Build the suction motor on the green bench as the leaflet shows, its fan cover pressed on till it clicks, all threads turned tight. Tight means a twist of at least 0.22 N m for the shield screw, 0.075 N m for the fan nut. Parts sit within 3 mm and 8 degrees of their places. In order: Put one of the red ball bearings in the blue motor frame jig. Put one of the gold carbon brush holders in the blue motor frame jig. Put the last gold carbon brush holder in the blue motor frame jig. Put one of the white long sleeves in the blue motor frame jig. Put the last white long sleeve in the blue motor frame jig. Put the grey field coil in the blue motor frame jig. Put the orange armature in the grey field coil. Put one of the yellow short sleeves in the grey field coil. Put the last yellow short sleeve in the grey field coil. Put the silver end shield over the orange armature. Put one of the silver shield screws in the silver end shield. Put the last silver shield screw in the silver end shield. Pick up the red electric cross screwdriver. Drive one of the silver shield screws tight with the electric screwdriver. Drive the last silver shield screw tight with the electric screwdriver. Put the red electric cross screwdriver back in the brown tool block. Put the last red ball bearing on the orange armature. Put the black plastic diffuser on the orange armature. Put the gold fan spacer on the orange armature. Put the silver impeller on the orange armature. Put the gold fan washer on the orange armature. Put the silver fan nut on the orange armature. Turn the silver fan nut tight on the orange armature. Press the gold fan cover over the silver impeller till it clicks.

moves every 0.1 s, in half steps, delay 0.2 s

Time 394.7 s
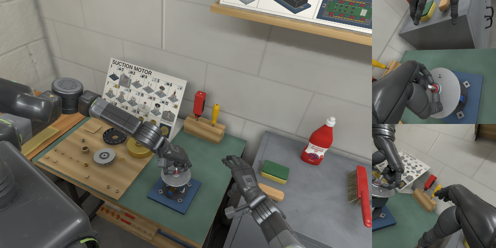C540 R547681399477576560484436575096t515488623i521606624m504606625r487607622l472604602e555620288 L502692409497600498406496467012t517473607i518435608m506456563r490459556l478458551e408628432

Lm500500506l501502505
Lm500499504l501501504
Lm500499503r500500502
Lr500500502
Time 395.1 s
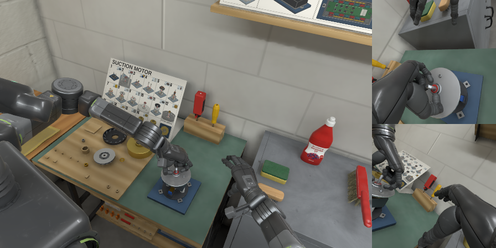C540 R547681399477576560484436575096t515488623i521606624m504606625r487607622l472604602e555620288 L502692409497600498406496467015t517474607i518431608m506457571r490460562l478460555e408628432

Lr500500502l500500501
Lr500500502l500500501
hold
L498494501
L498490501
L497486499
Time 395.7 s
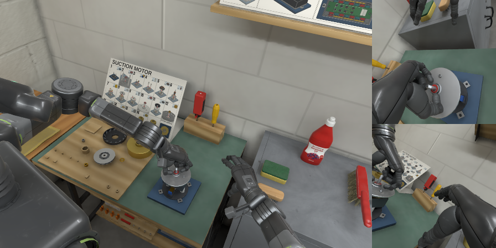C540 R547681399477576560484436575096t515488623i521606624m504606625r487607622l472604602e555620288 L502692409497600498406496467016t517475607i518431608m506456574r490460566l479461559e408628432

L497486499
L497490499
Le502490499
hold
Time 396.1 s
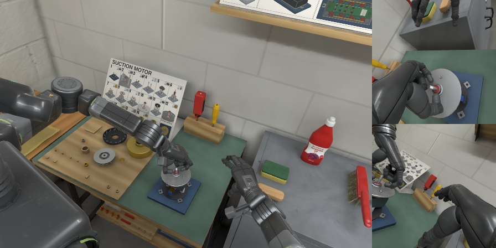C540 R547681399477576560484436575096t515488623i521606624m504606625r487607622l472604602e555620288 L502690409497600498406496467016t517475607i518431608m506456574r490460566l479461559e408627432

hold
hold
hold
Lt500497500i500503500
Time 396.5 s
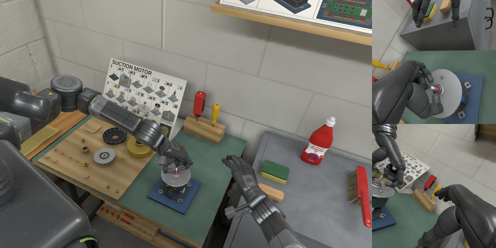C540 R547681399477576560484436575096t515488623i521606624m504606625r487607622l472604602e554619288 L502690409497600498406496467016t517475607i518431608m506456574r490460566l479461559e408626432

Lt500495500i500505500
Li500505500
Li500505500
hold
Lt500499500
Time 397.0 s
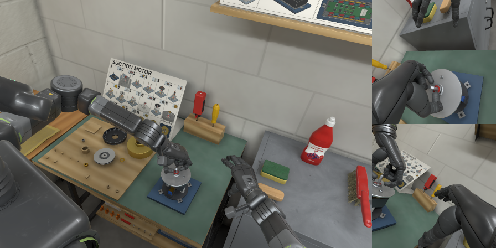C540 R547681399477576560484436575096t515488623i521606624m504606625r487607622l472604602e555619288 L502690409497600498406496467010t517471607i518435608m506456574r490460566l479461559e408626432

Lt500498500
Lt500501499i500501499
Lt501499498i501504498m500500499r500500499l500500499
Lt500499500i500501500m500500501r500500501l501500500
Lt500499500i500501500m500500501r500499500
